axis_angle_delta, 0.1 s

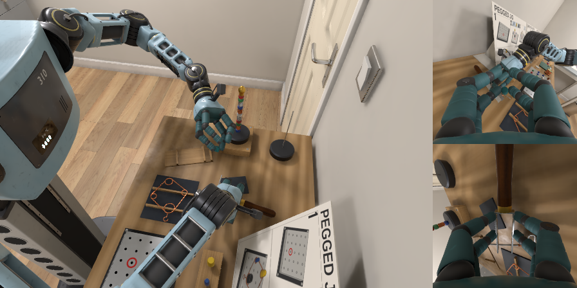R 503 -35 42, 21 52 -83, -31 -77 -56, 24, tips 18 -20 130, 19 20 130, -19 20 130, -19 -21 130. L 471 57 175, 29 -93 -23, -84 -37 40, 10, tips 18 14 131, 19 -12 130, -19 -14 130, -19 14 130. Base. Camera 457 -400 699, 1 65 -76, 100 0 1

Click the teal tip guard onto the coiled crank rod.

right position: -0.3 -1.3 0.8; rotation: 0.92 -0.38 0.00 13.9; gripper: 1.0; thumb: 0.0 2.6 -1.2; index: 0.1 -4.1 -2.5; middle: 0.1 -4.1 -2.6; ring: 0.1 4.2 -2.8
left position: -0.3 -0.8 -1.3; rotation: 0.32 0.58 0.75 0.1; gripper: 0.9; thumb: 0.0 0.0 0.0; index: 0.0 0.0 0.0; middle: 0.0 0.1 0.0; ring: 0.0 -0.1 0.0
base: 0.0 0.0 0.0
